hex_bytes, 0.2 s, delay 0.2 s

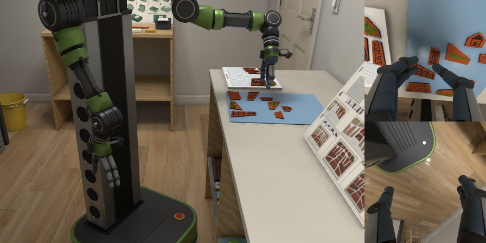R -264 696 1005, 5 99 -14, 64 -14 -76, 126, tips 0 -75 146, 12 74 147, -12 74 147. L 348 460 1330, -1 100 1, 2 1 -100, 28, tips 0 23 145, 12 -22 147, -12 -21 147. Base. Camera 1347, 0 43 90, 100 -1 0

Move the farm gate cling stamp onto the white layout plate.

8008008008008008000008008008008008008008008008007F980F838800800800C7C800800800800800800800800800800800800
